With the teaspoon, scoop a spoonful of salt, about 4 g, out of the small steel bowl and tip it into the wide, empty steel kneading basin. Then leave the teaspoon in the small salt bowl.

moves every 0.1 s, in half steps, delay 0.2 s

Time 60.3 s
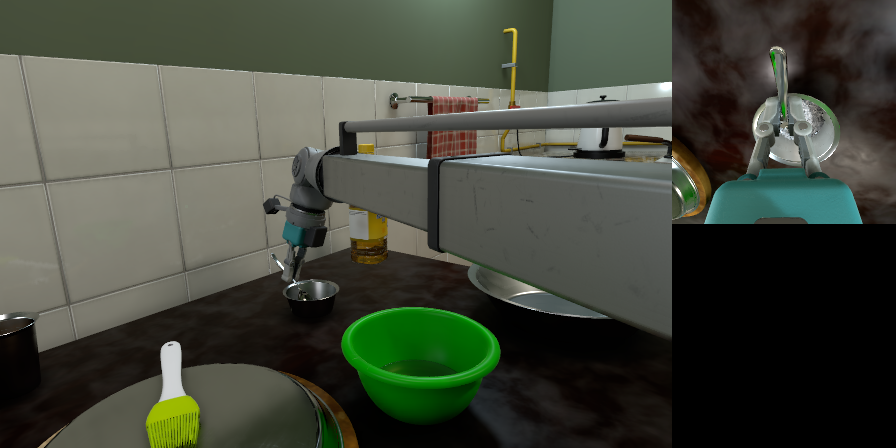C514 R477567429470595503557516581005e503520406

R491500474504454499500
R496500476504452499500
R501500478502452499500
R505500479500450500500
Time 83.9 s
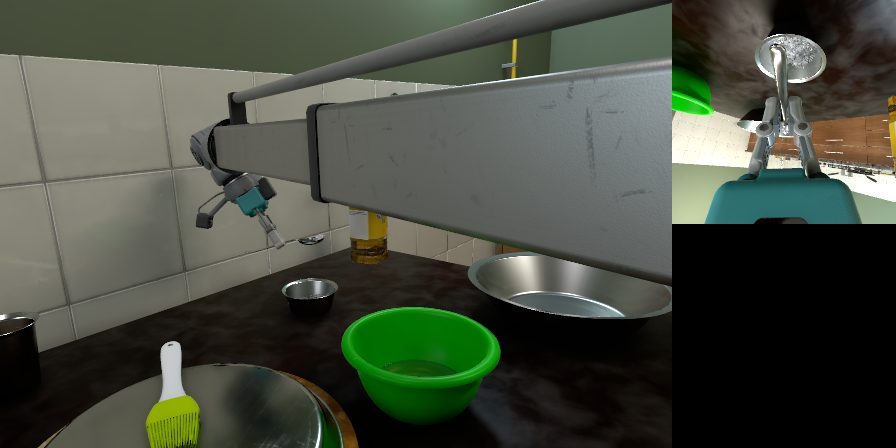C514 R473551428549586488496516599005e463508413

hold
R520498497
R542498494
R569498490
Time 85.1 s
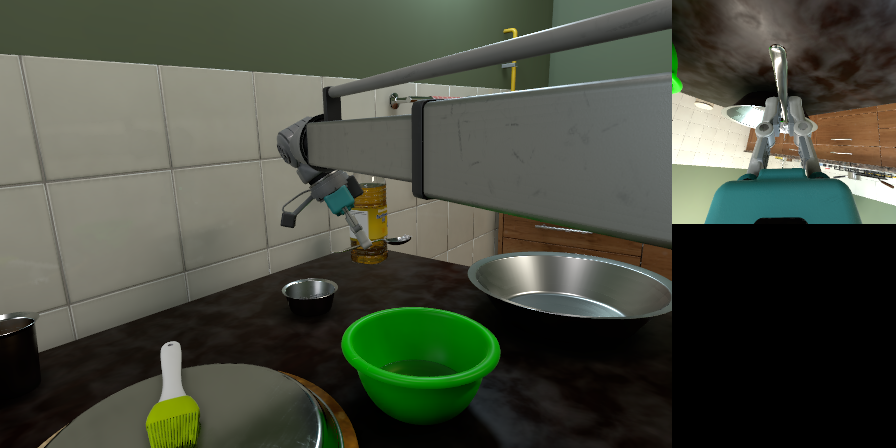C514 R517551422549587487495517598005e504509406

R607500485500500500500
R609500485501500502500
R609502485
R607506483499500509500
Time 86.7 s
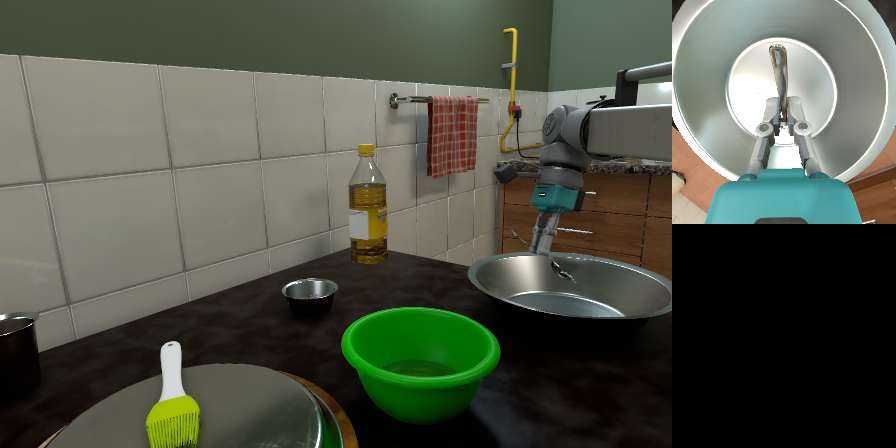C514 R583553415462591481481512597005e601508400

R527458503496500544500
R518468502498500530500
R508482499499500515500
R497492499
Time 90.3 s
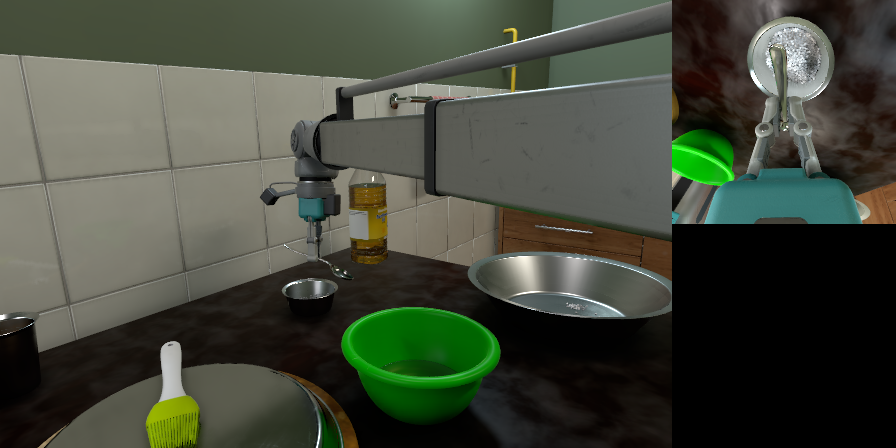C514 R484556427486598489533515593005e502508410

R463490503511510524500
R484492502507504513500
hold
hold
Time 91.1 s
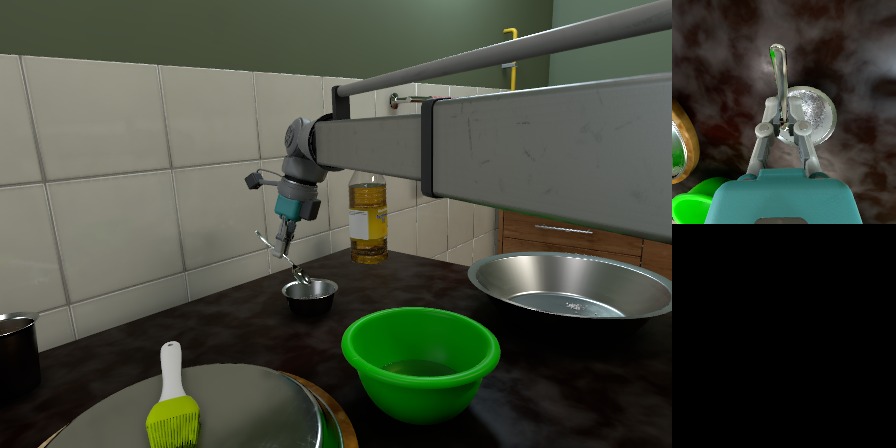C514 R474555428467594499537514592005e501509406

R500542500e500538500
R500548500e498544501
R500546500e500544500
R500534500e502534499
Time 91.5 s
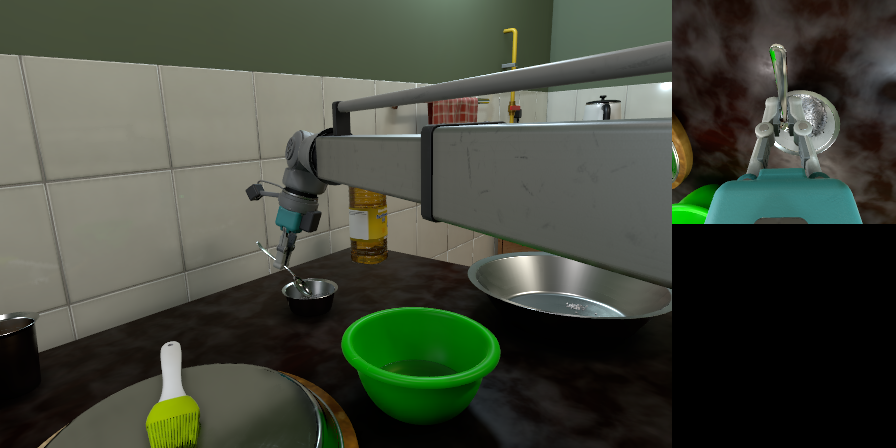C514 R474562428467595499537514592005e501516406

hold
hold
hold
hold
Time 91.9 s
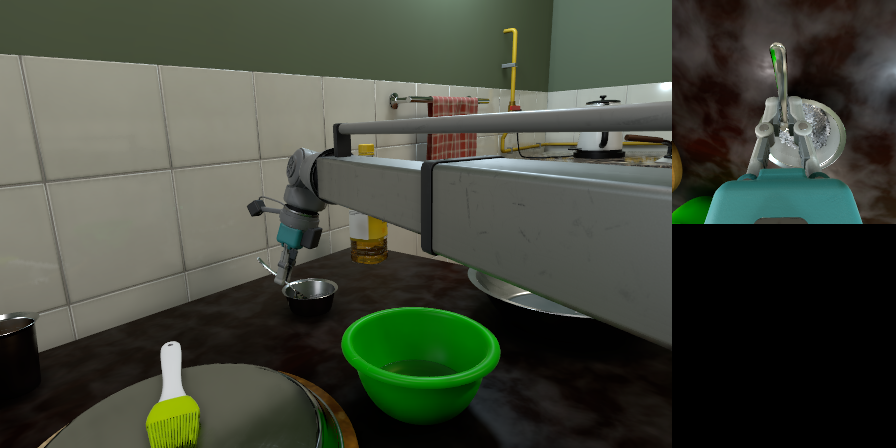C514 R474567428467594499537514592005e501520406

hold
hold
hold
hold
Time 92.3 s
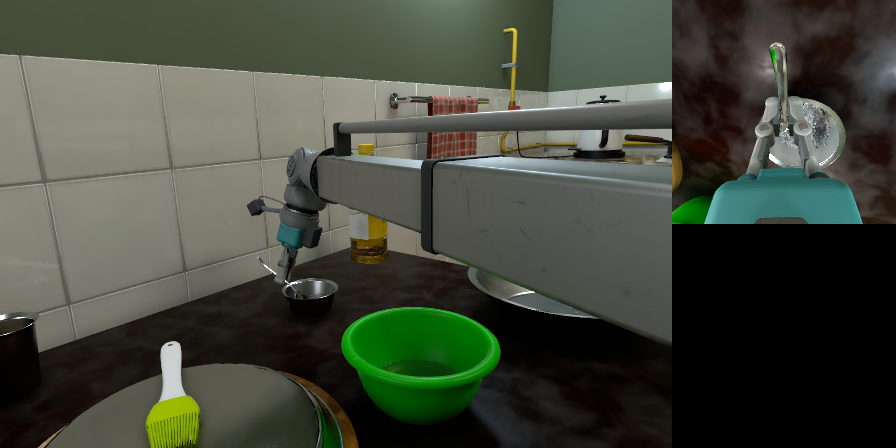C514 R474567428467594499537514592005e501520406

R502500493500492500500
R502500489500482500500
R504500482500472500500
R505500477498462501500
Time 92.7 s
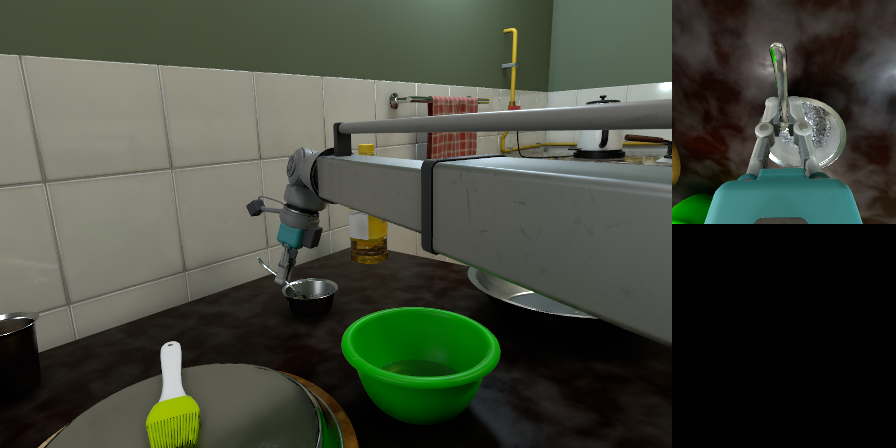C514 R475567427467594497531513594005e501520406

R507500476498456501500
R507500478500454500500
R509500482500452500500
R509500484500452500500
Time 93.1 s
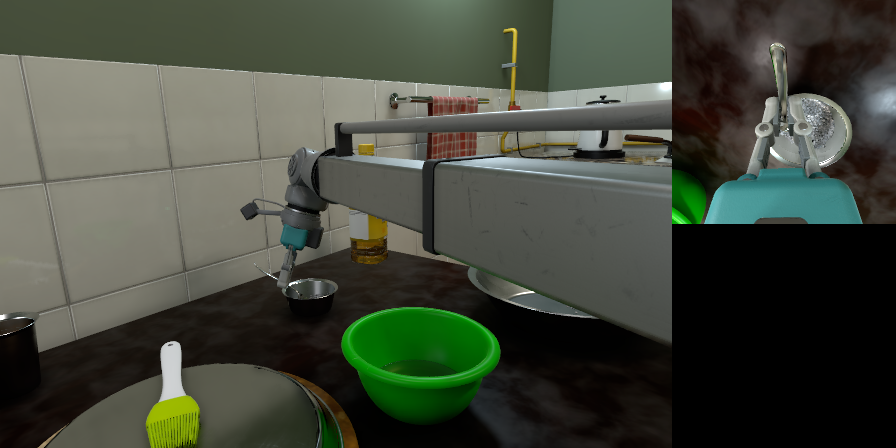C514 R476567422470594487500514599005e502521406

R510500486499452498500
R512500485499452498500
R512498487498452501500
R513498489498452501500
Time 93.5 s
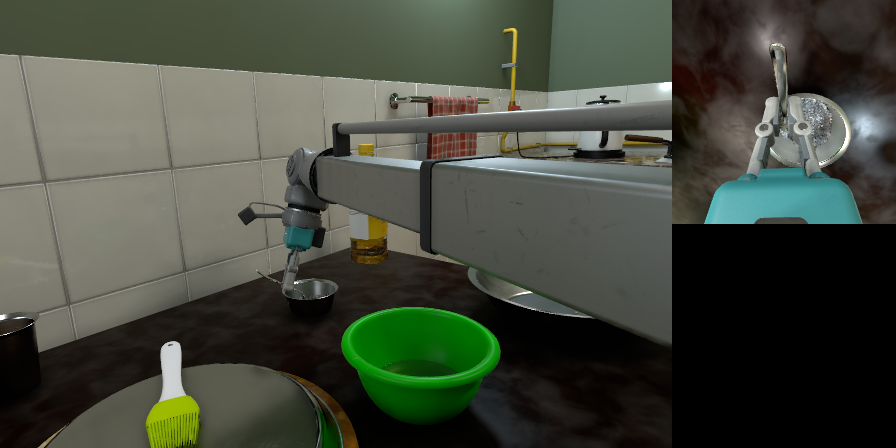C514 R478567419477595477465514593005e501521408

R516500490500454500500
R516500492500454500500
R516500492500452500500
R515500495500452500500
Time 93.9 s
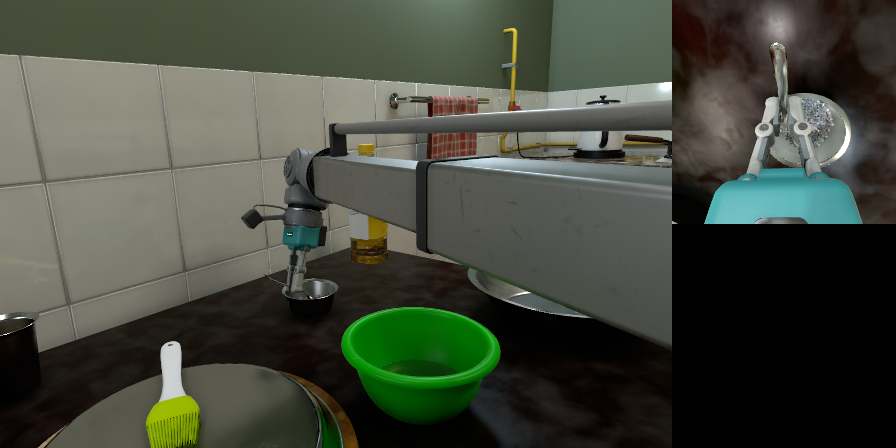C514 R481567417485594470435513575005e500521409

R518500496499452498500
R518500498499452498500
R518500498500452500500
R518500498500452500500
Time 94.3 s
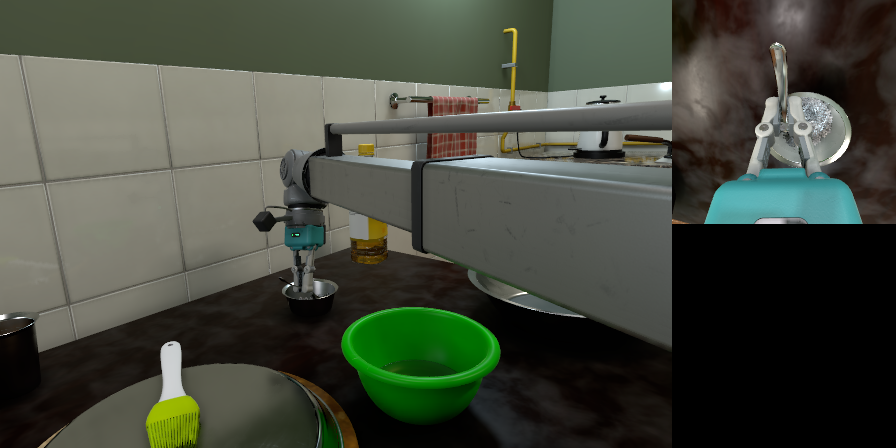C514 R485567416498594467413514547005e498521410

R519500500500452500500
R516500503502456499500
R510504503509470497500
R501506502518486496500
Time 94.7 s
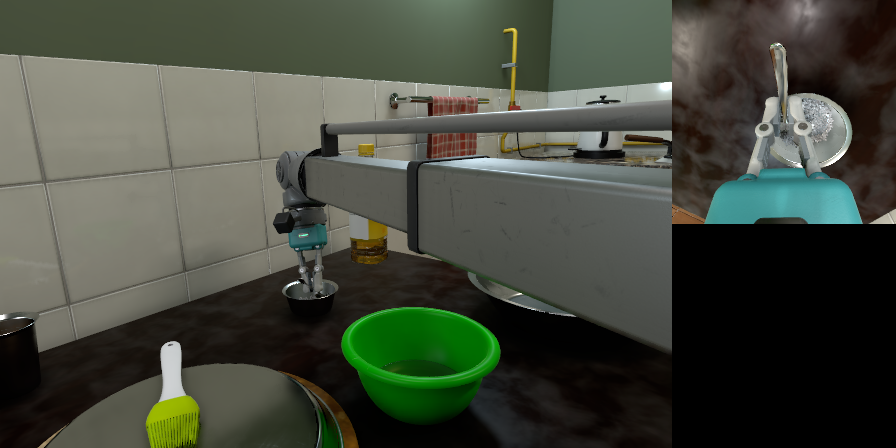C514 R489567416509595469402513514005e496521409

R496508499526494495500
R494508500532498495500
R493504498534500494500
R494502500534500494500
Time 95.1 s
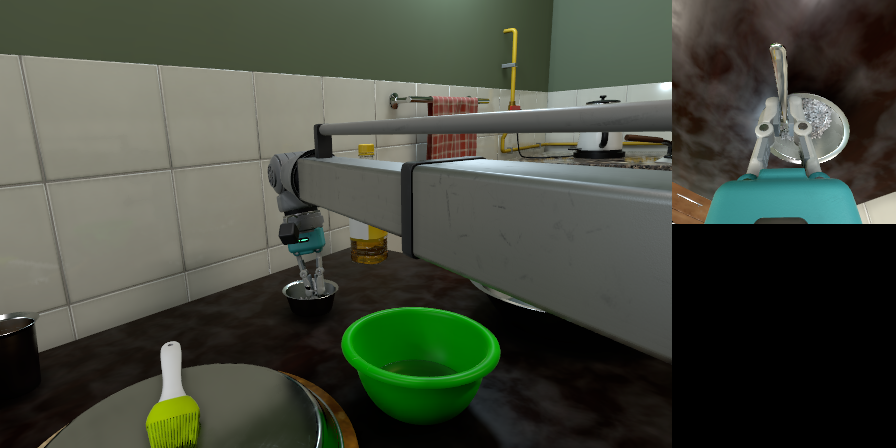C514 R489569416514598487402515509005e494521401

R494498500532500495500
R494496500532500495500
R496492499532500495500
R495488498534500494500
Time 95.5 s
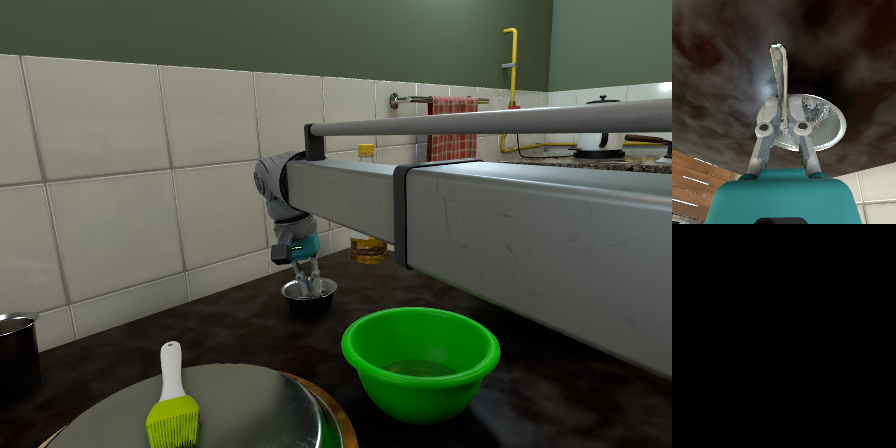C514 R487568416518598511402516513005e491521389

R494482494536500494500
R493478492536500494500
R494480494530500494500
R496484495522500496500
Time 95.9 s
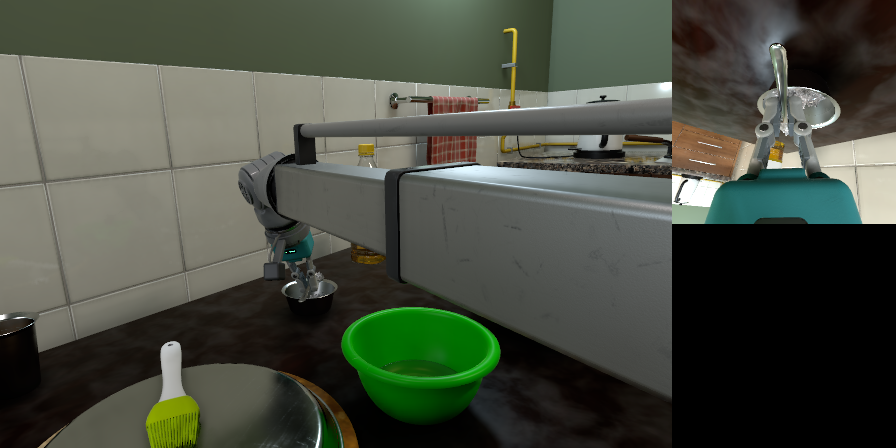C514 R486565415522591536403517518005e489521377

R499490498512500498500
R500496500
hold
hold
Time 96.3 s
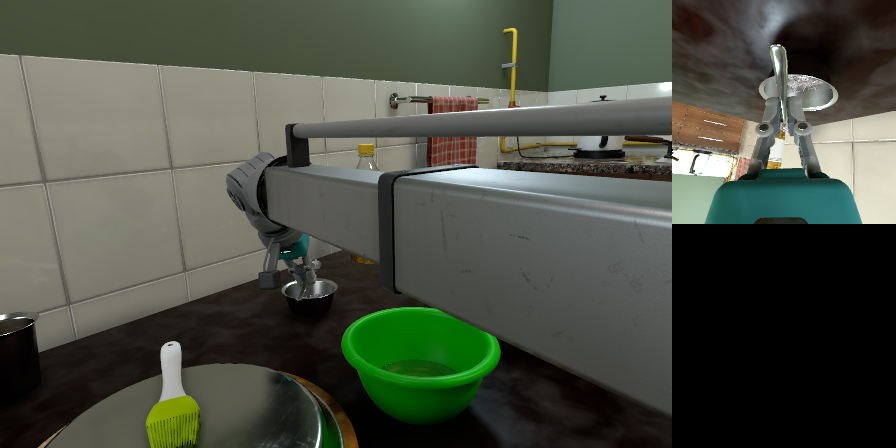C514 R486563414524586545403516519005e488521372

hold
hold
R500498500
R500488500e502490499
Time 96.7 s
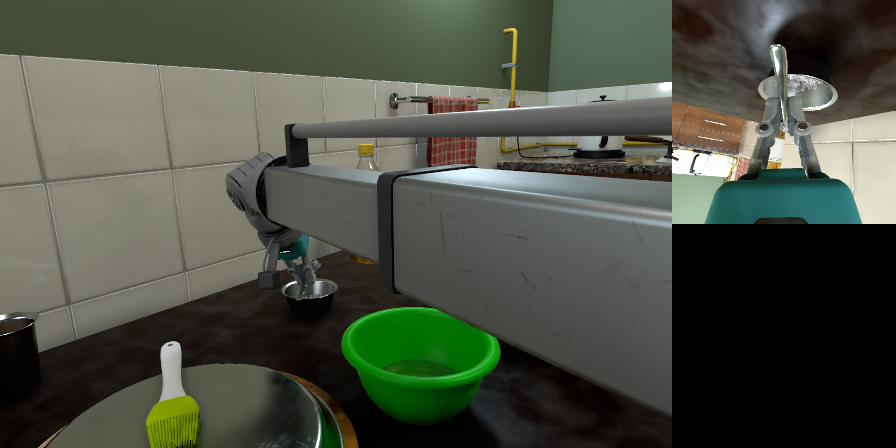C514 R486563414524586545403516519005e488521372

R500472500e502474499
R502458499e501460497
R502452499e501456497
R500454500e499456498
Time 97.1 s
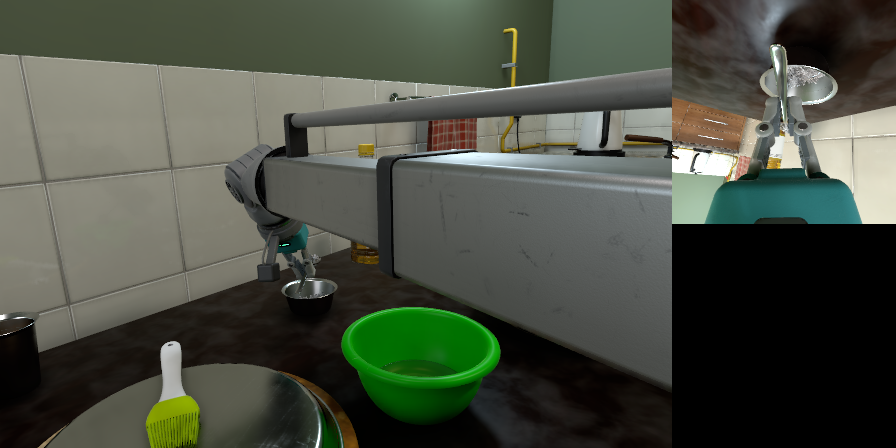C514 R486558414524586545403516519005e488515372

R500466500e500466500
R500484500e500484500
hold
hold
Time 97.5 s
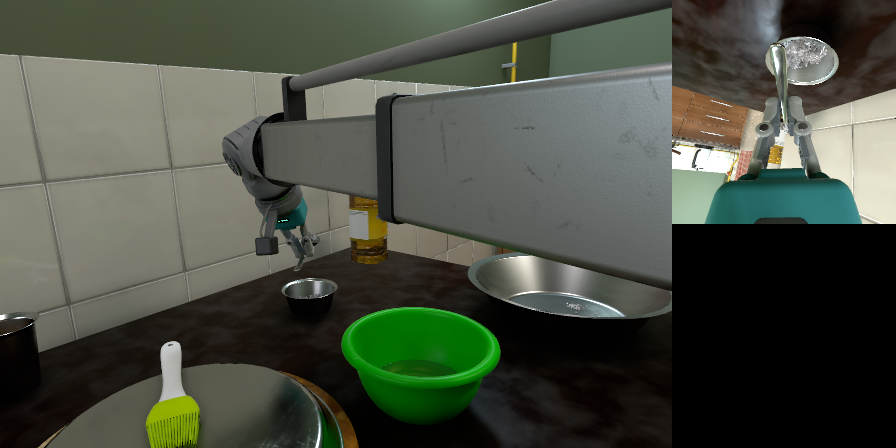C514 R486550414524586545403516519005e488508372

hold
hold
R511500496500508500500
R526500491500518500500
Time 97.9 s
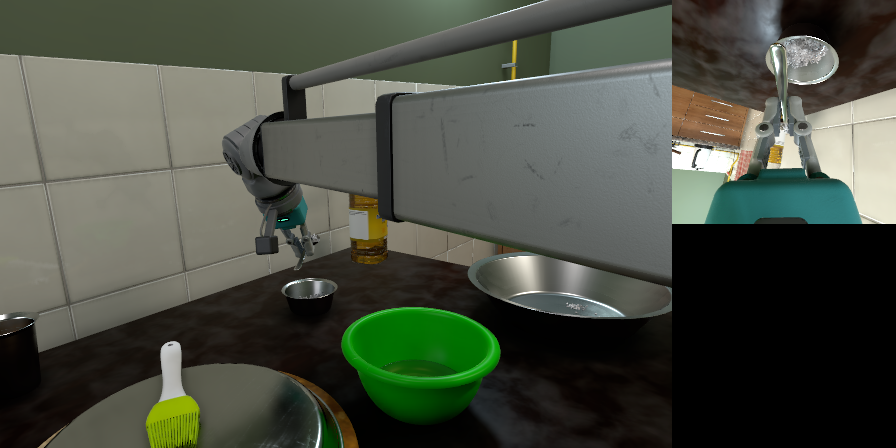C514 R486551415524586545403516519005e488508372

R545500488500532500500
R561500487500542500500
R574500487500548500500
R582500486500550500500
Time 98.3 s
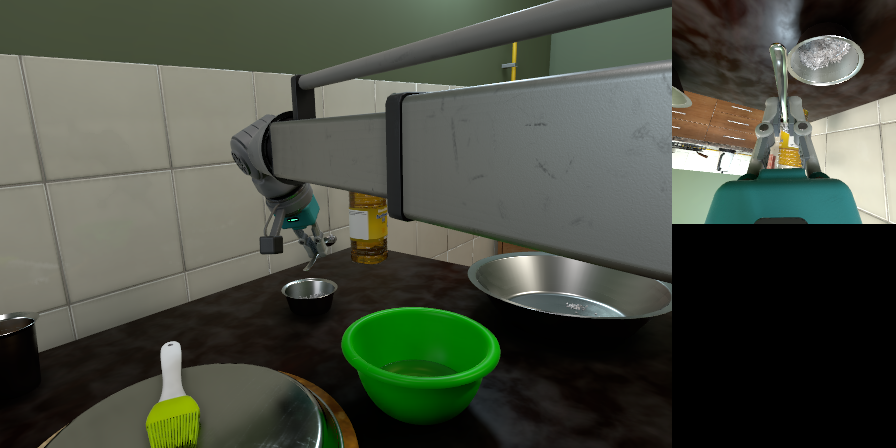C514 R495551412532587538410516540005e492508373

R593500486500550500500
R600500488500550500500
R607500490498548501500
R607500490498542501500
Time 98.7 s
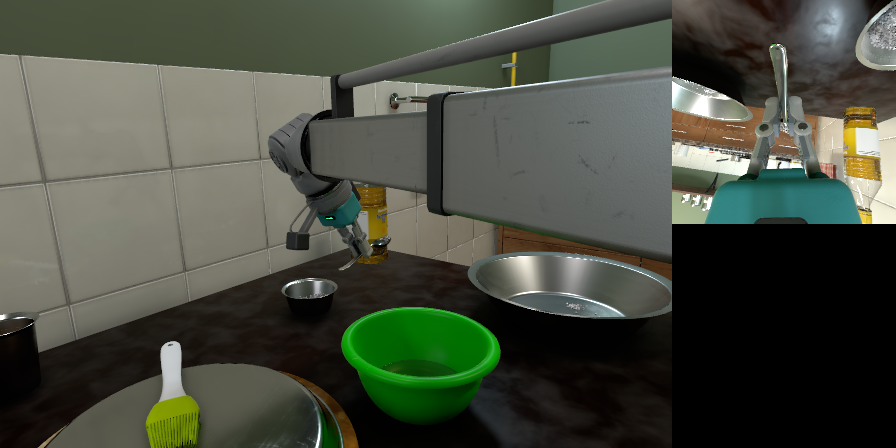C514 R515551410544587524431516570005e505508376

R610500487498536501500
R607502485499532503500
R607508485494526508500
R603514485490520519500
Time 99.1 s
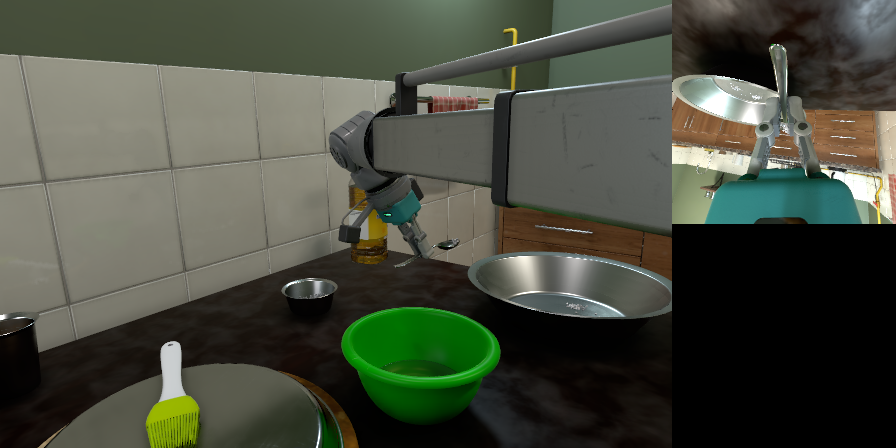C514 R538551407547588509453516587005e525508379

R590520485485514531500
R574522488482508540500
R561518493480504545500
R554512496480502545500
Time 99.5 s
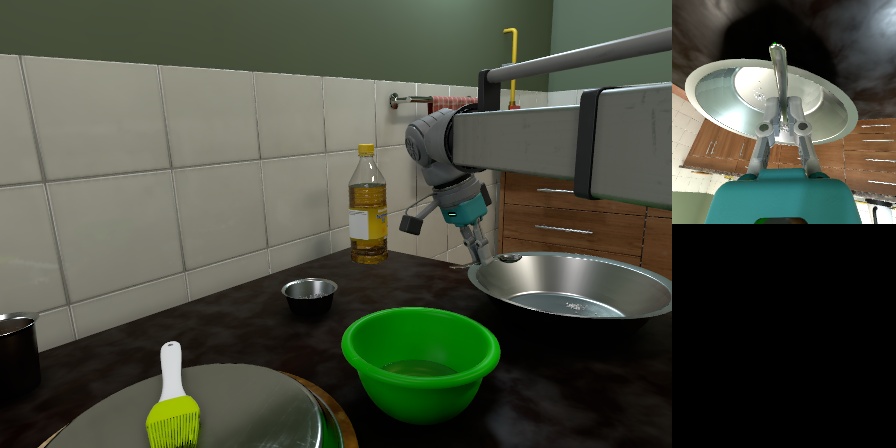C514 R558555404528596495460516590005e551508382

R546504499481500547500
R542496500481500547500
R537488504480500545500
R532480508480500545500
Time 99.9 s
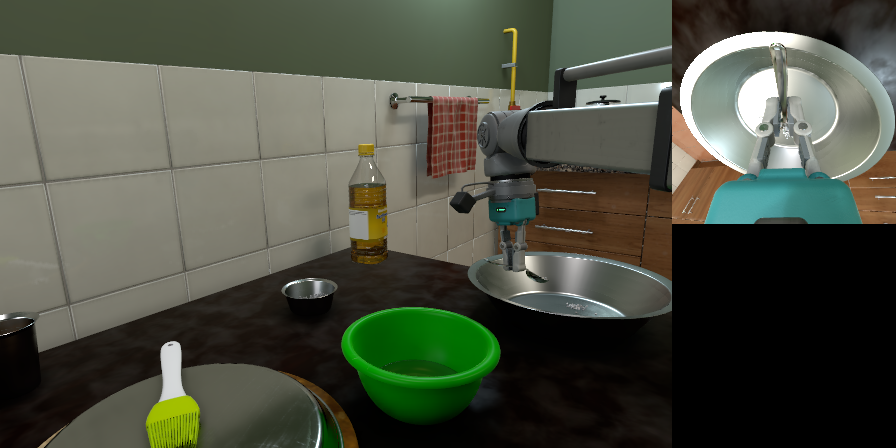C514 R569556404494598480455515588005e575508389

R529472509481500547500
R529464511481500547500
R527460512482500545500
R523460511484502540500
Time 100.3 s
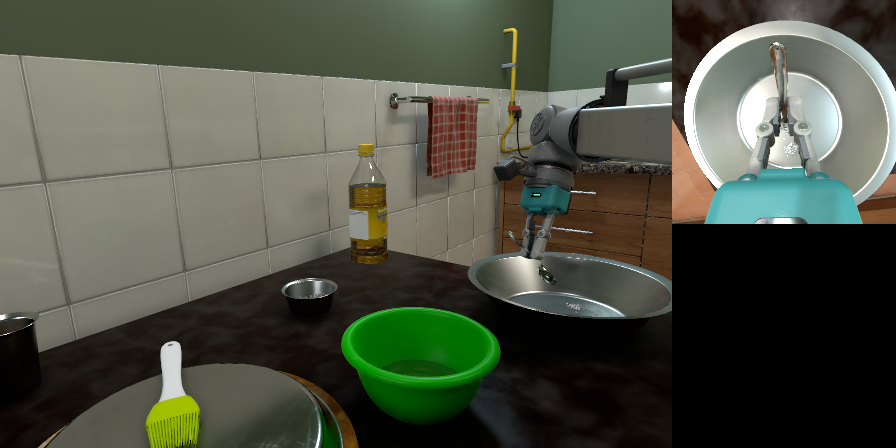C514 R575550406461586467450511586005e595508397

R515470507490502527500
R508484504496502514500
R497494499500502506500
R485498495500500500500
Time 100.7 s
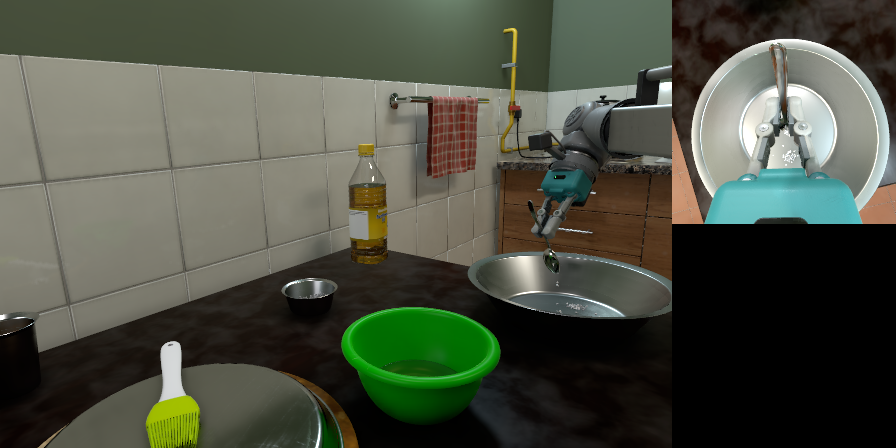C514 R579544407444573461449507586005e605508401

R460504482498498494500
R438510473500498489500
R439510473502498489500
R455508480504498492500
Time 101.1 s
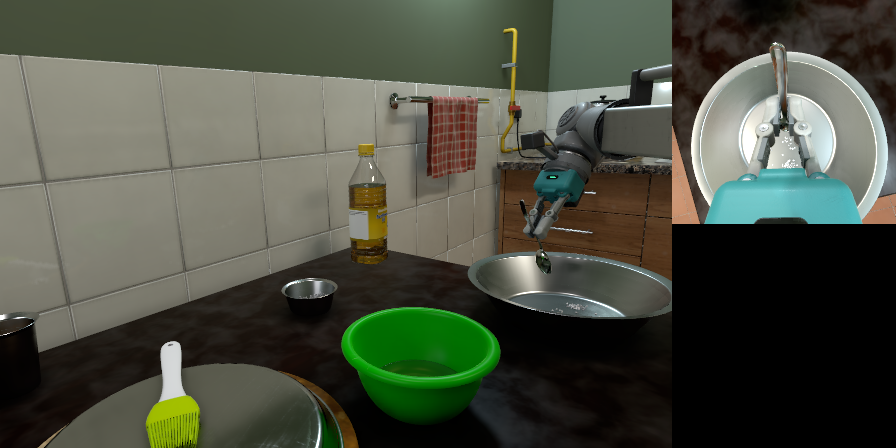C514 R571545404447575461449509585005e597508398

R478504491
hold
hold
hold
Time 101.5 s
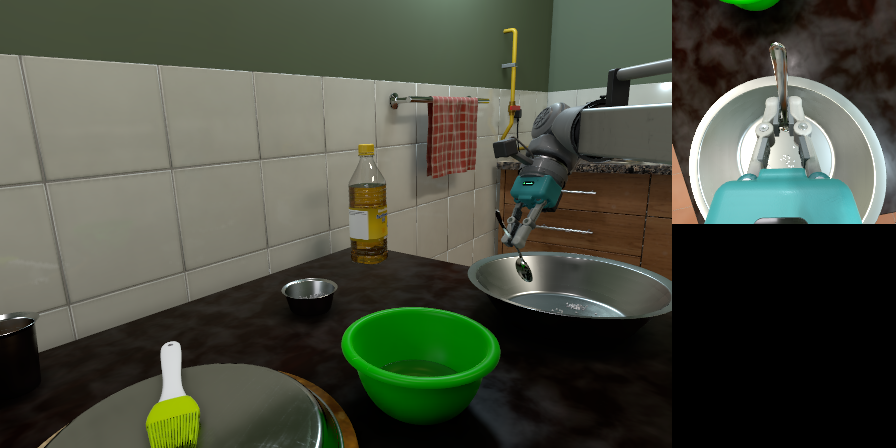C514 R565546401450577461448509585005e591508395

hold
R495508498503502490500
R488520496509502482500
R478530493515504471500
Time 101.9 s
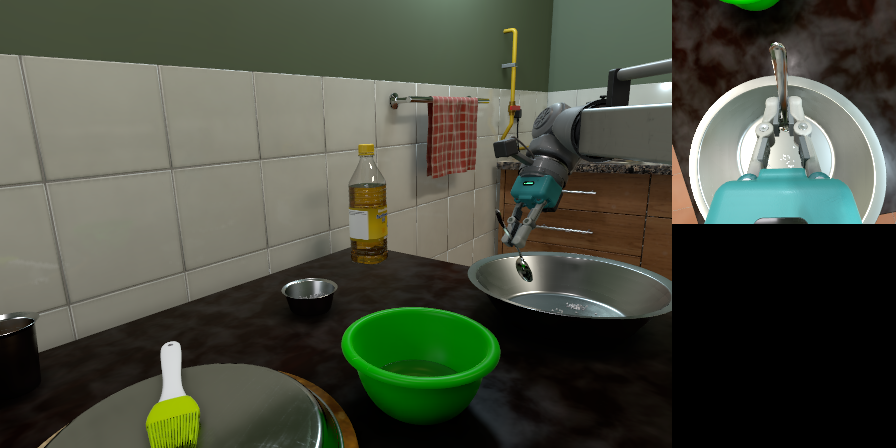C514 R565547401451579462449510586005e590508395

R473536490518506462500
R471534489523506456500
R469530490526506453500
R468522492526506453500
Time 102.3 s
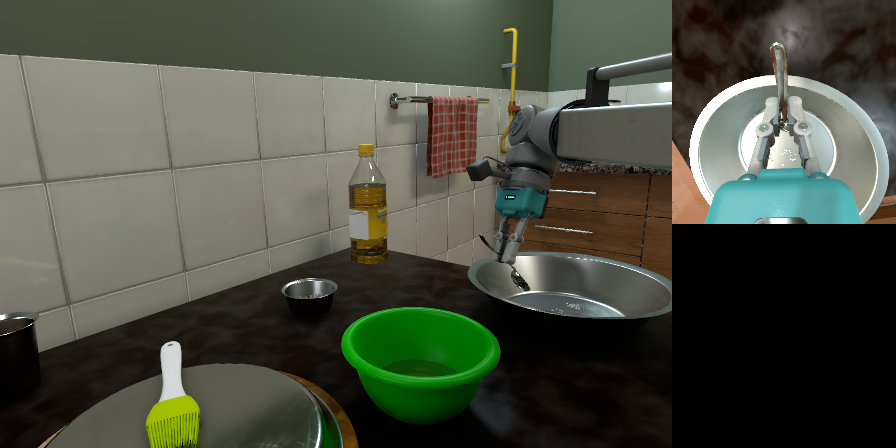C514 R559554399473593475455511589005e576508387

R467514497526508455500
R464504500529510456500
R453496506528512458500
R431492520522518467500
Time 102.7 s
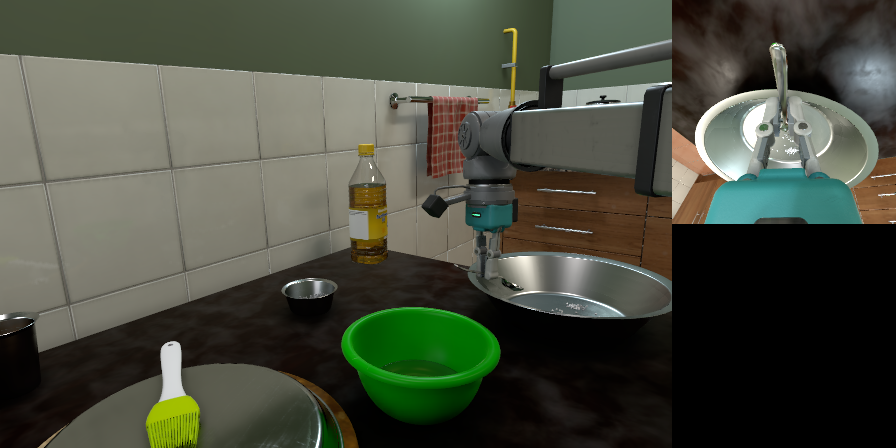C514 R552557398505600495464506593005e555508376

R410494534514524480500
R398496542507526489500
R393498546502526495500
R393500546501528502500
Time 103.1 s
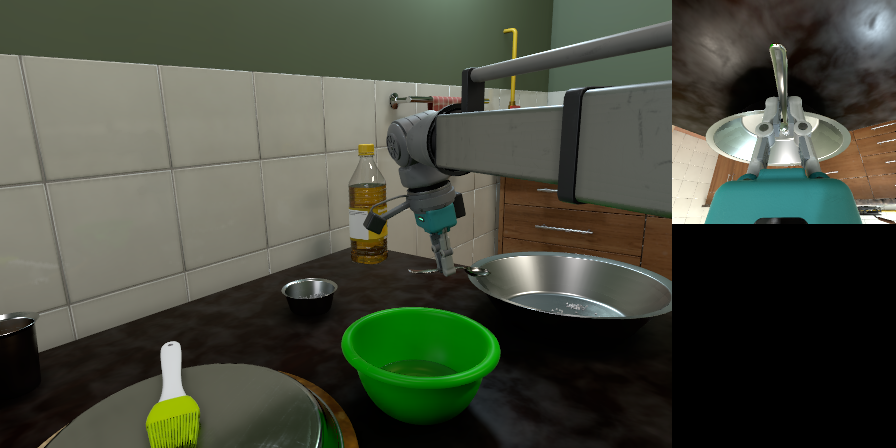C514 R534556404523597504480501598005e532508379

R391502547500530506500
R392504549500530511500
R392506549499530515500
R395506550501530521500
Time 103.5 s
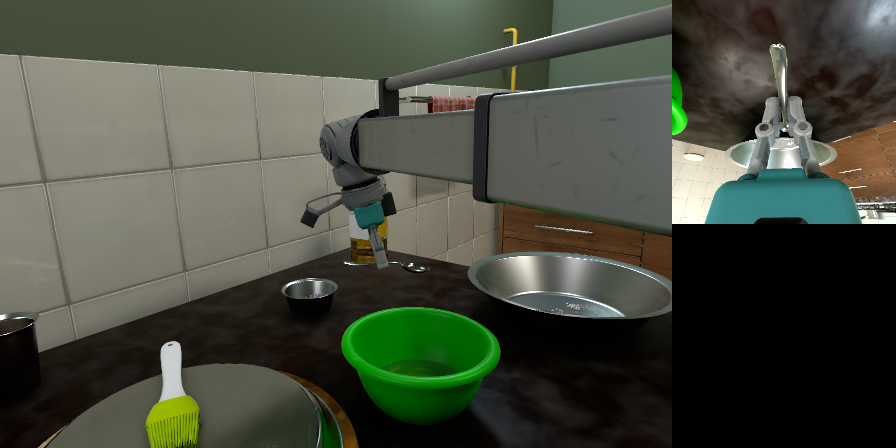C514 R511556415521598499502500600005e511508392

R395504550505530526500
R400502548507532531500
R407500543508530533500
R428498532508522529500
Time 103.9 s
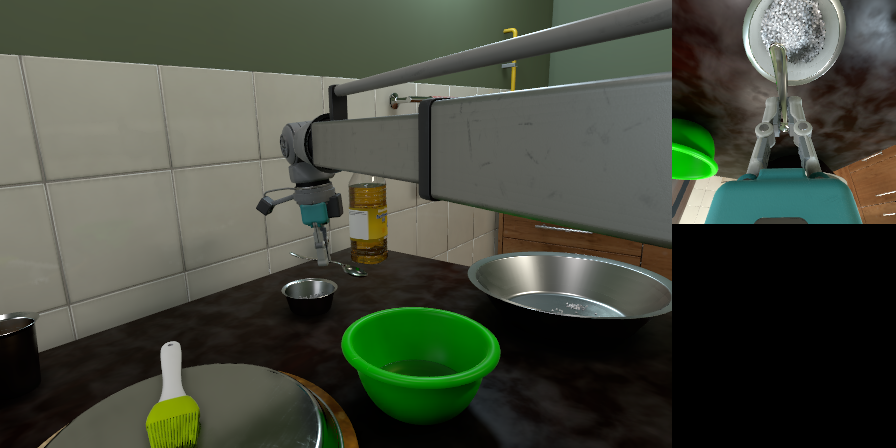C514 R488557425503600499525501597005e498508404

R454496520507514521500
R482498509504508511500
R496498501
R500498500501500502500
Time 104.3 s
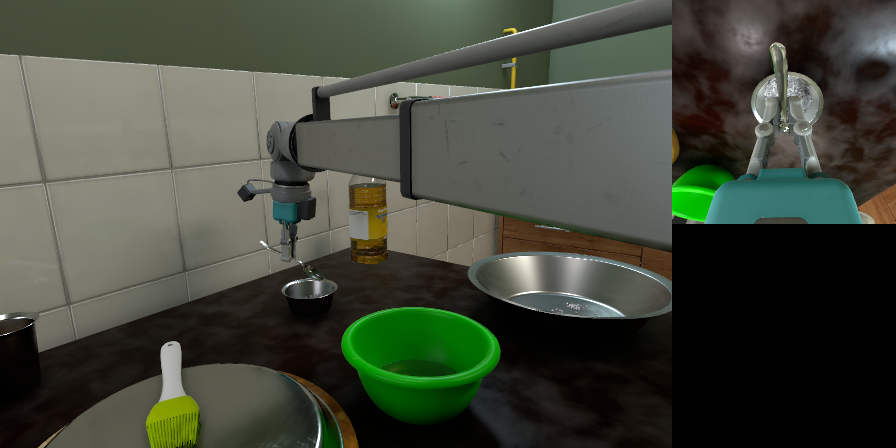C514 R477557430487599503537501593005e494508407

hold
R502502499
R502512499e499512498
R500526500e500528500
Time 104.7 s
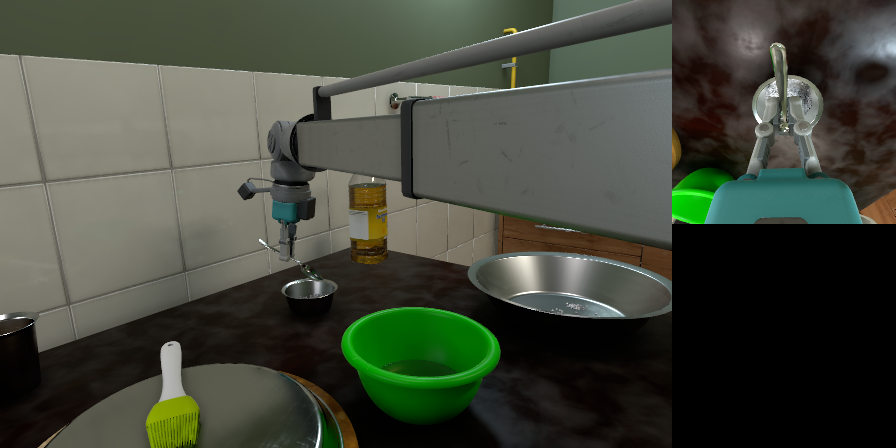C514 R477557430486599504537502593005e495508406

R500542500e498538501
R500548500e498544501
R500546500e500546500
R500534500e500534500
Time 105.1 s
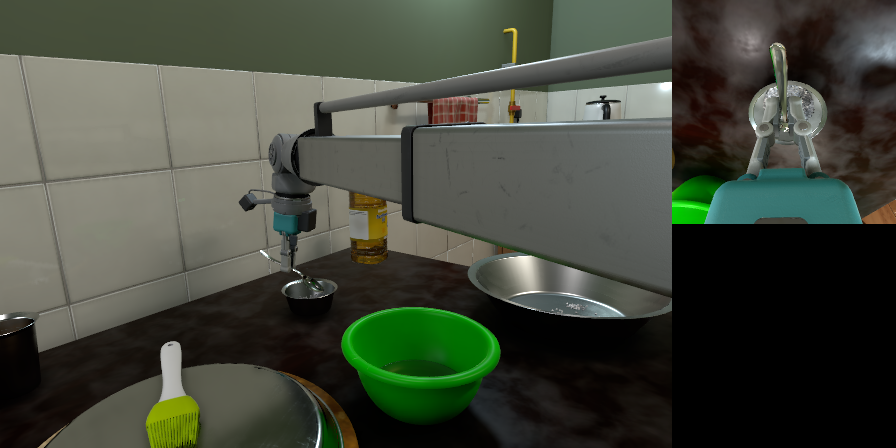C514 R477564430487599504537501593005e495516406

R500516500e500516500
hold
hold
hold
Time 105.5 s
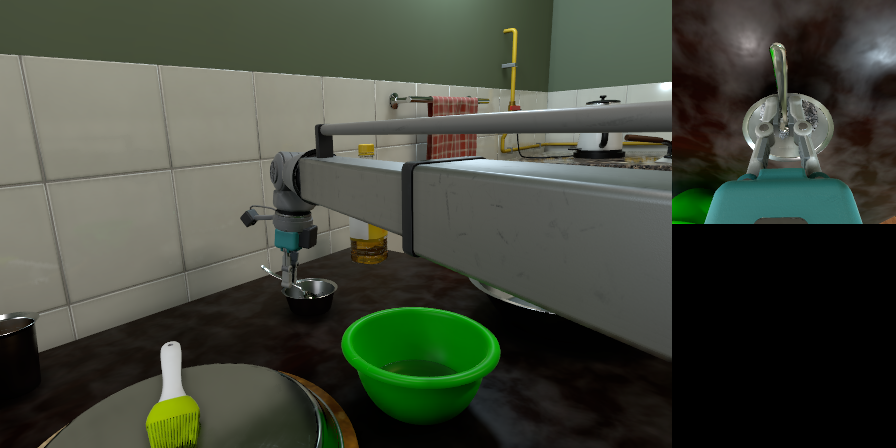C514 R477569430487599504537501593005e495521406

hold
hold
hold
hold
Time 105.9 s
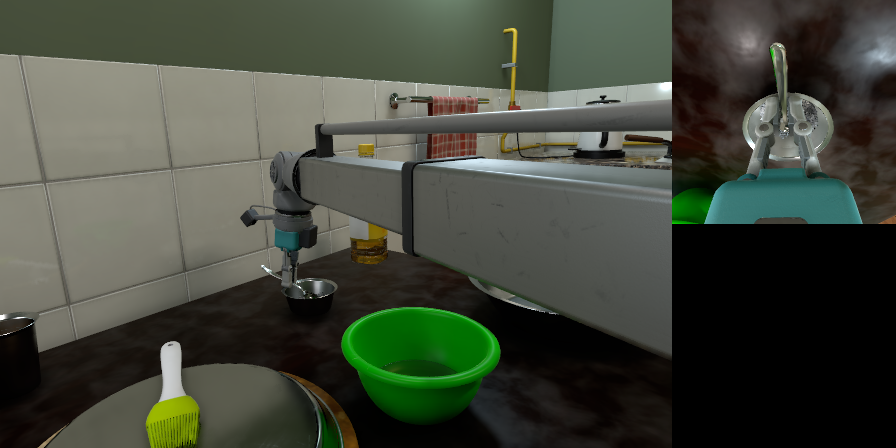C514 R477569430487599504537501593005e495521406

hold
hold
hold
hold
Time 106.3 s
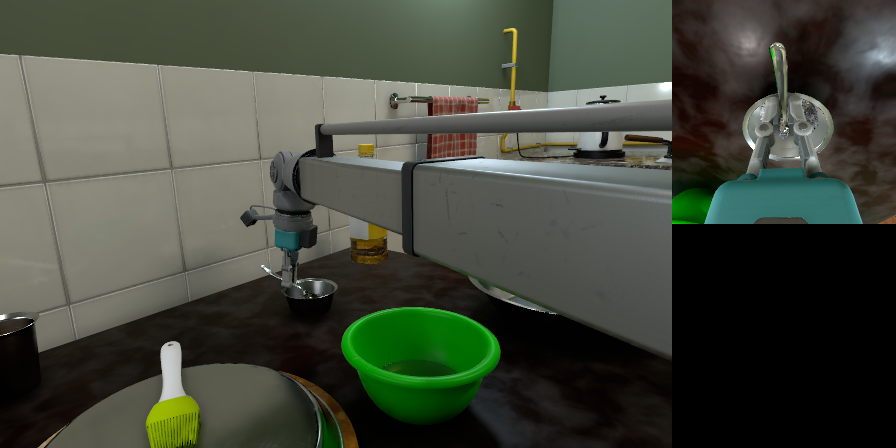C514 R477569430487599504537501593005e495521406

hold
hold
hold
hold
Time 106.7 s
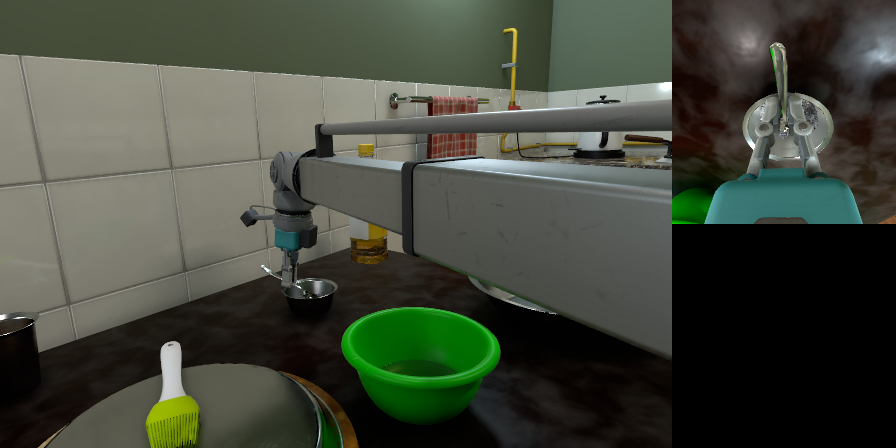C514 R477569430487599504537501593005e495521406

hold
hold
hold
hold
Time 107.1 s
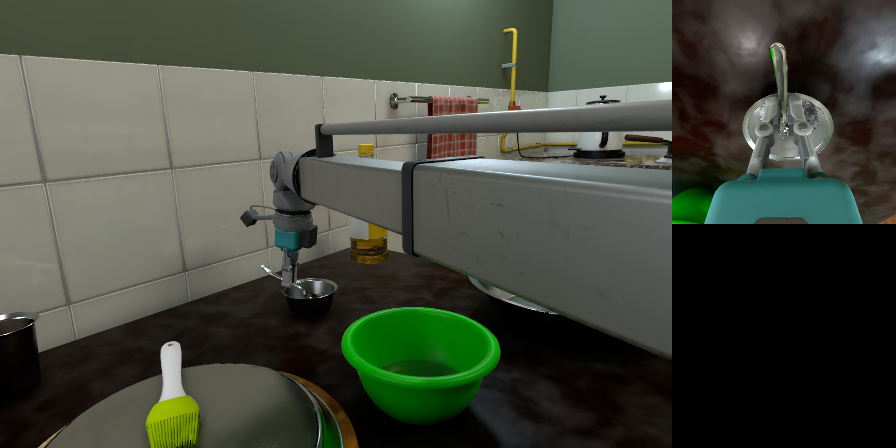C514 R477569430487599504537501593005e495521406

hold
hold
hold
hold
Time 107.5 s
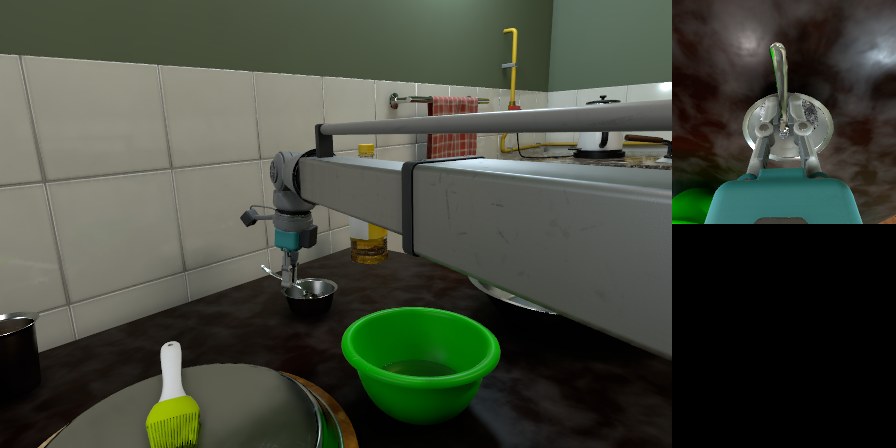C514 R477569430487599504537501593005e495521406

hold
hold
R500498500500500500540
R500498500500500500540
